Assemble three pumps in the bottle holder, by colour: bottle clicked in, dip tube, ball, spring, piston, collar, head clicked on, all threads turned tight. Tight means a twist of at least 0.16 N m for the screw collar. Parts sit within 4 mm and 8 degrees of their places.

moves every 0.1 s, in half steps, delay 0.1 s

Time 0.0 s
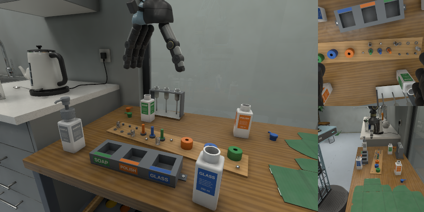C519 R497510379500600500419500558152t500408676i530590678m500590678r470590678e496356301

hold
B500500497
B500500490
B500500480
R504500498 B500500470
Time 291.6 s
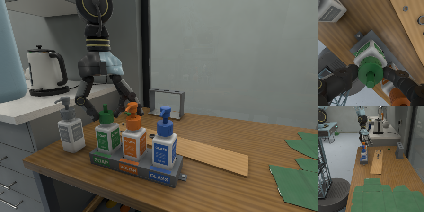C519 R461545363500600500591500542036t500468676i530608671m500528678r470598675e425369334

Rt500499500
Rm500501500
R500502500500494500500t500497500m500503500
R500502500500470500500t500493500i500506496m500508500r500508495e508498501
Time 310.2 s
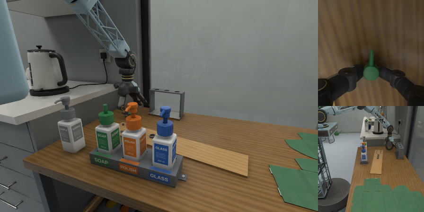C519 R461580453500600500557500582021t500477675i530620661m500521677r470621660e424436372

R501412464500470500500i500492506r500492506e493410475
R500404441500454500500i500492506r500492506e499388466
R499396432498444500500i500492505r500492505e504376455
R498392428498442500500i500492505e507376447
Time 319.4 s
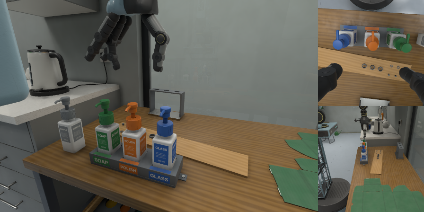C519 R486509359500600500406500535105t500435676i530625657m500563678r470623658e456345299

hold
hold
hold
hold
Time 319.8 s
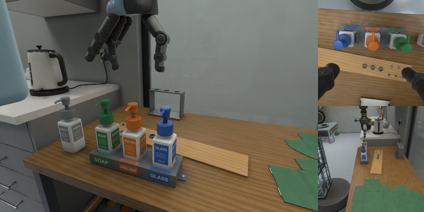C519 R486509359500600500406500535109t500433676i530625657m500565678r470623659e455345299

hold
hold
hold
hold
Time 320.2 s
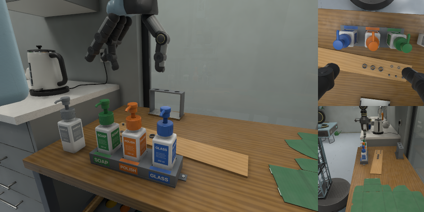C519 R486509359500600500406500535109t500433676i530625657m500565678r470623659e455345299

hold
hold
hold
hold
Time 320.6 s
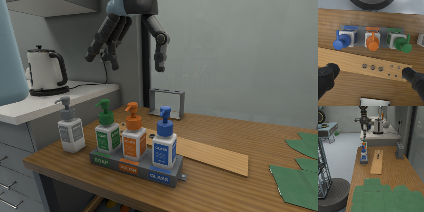C519 R486509359500600500406500535109t500433676i530625657m500565678r470623659e455345299

done
